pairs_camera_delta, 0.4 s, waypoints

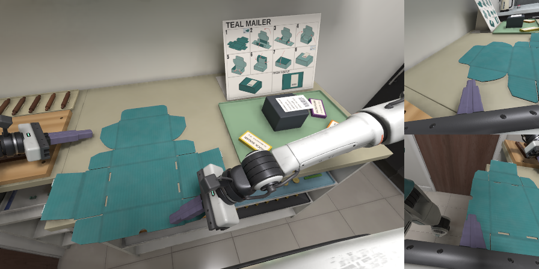R -67 214 453, -69 57 44, -21 -75 63, 0. L -406 -2 633, 65 -15 74, 67 57 -47, 0. Base. Head -12 50. Camera 1344, 0 -64 -77

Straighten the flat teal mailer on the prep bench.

R: position x=-5 y=+13 z=+13 rotation rx=+0.0 ry=-0.2 rz=-0.1 grip=+1 | L: position x=+10 y=-6 z=+1 rotation rx=+0.0 ry=+0.1 rz=+0.4 grip=+1 | base forward=+0 left=+0 turn_left=-0.1 | head pan=+0.1 tilt=+0.0
